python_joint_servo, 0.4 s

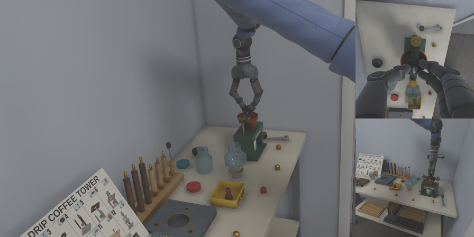R joints 124 26 102 98 57 26 -17, 394 -908 1010, -1 0 -100, -93 37 1, 18, tips 0 -21 176, 15 19 178, -15 19 179. Torso joints 685. Base. Camera 506 687 1620, 11 -92 -37, -99 -6 -13
arm.servo_j([2.164, 0.456, 1.788, 1.718, 0.991, 0.454, -0.300])
arm.gripper.move(0.018)
arm.move_thumb(0.000, -0.021, 0.176)
arm.move_index(0.015, 0.019, 0.178)
arm.move_middle(-0.015, 0.019, 0.179)
torso.move(0.685)
base.move(0.000, 0.000, 0.000)

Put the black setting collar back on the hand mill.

arm.servo_j([2.142, 0.466, 1.807, 1.720, 0.982, 0.427, -0.305])
arm.gripper.move(0.015)
arm.move_thumb(0.000, -0.022, 0.175)
arm.move_index(0.015, 0.021, 0.177)
arm.move_middle(-0.015, 0.021, 0.177)
